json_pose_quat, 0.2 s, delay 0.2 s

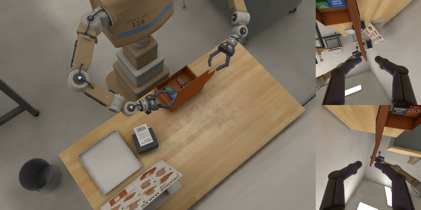R 503 -149 288, 25 94 -23, -96 20 -20, 29, tips 0 -23 146, 0 23 146. L 502 144 289, 26 -94 -24, 96 21 20, 30, tips 0 24 146, 0 -23 147. Base. Camera 864 -560 1613, -26 23 -94, 61 79 3
{"right": {"position": [0.503, -0.149, 0.288], "rotation": [0.527, -0.541, 0.570, 0.325], "gripper": 0.029, "thumb": [0.000, -0.023, 0.146], "index": [0.000, 0.023, 0.146]}, "left": {"position": [0.502, 0.144, 0.289], "rotation": [0.527, 0.540, 0.572, -0.322], "gripper": 0.030, "thumb": [0.000, 0.024, 0.146], "index": [0.000, -0.023, 0.147]}, "base": [0.000, 0.000, 0.000]}

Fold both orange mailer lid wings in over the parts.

{"right": {"position": [0.503, -0.118, 0.287], "rotation": [0.530, -0.545, 0.566, 0.318], "gripper": 0.019, "thumb": [0.000, -0.021, 0.146], "index": [0.000, 0.020, 0.146]}, "left": {"position": [0.503, 0.113, 0.289], "rotation": [0.530, 0.542, 0.569, -0.318], "gripper": 0.017, "thumb": [0.000, 0.019, 0.145], "index": [0.000, -0.018, 0.146]}}
